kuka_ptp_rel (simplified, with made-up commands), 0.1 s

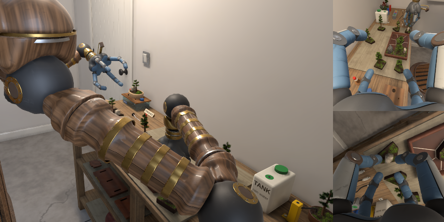R joints 67 70 -101 137 69 -97 51, 460 -233 120, 0 0 -100, 94 34 0, 49, tips 0 -34 179, 34 0 179, 0 35 179, -34 0 179. L joints 92 50 -66 109 121 -91 77, 538 384 337, 22 -91 -34, -63 -40 67, 131, tips 0 76 179, 76 0 179, 0 -75 179, -76 0 179. Torso joints 397. Base. Camera -12 -808 690, 56 74 -38, 81 -58 6

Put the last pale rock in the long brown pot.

R: PTP_REL {A1 0.14, A2 -0.33, A3 -0.70, A4 -0.28, A5 -0.74, A6 0.31, A7 -0.25}
R: GRIP(48.7)
L: GRIP(131.9)
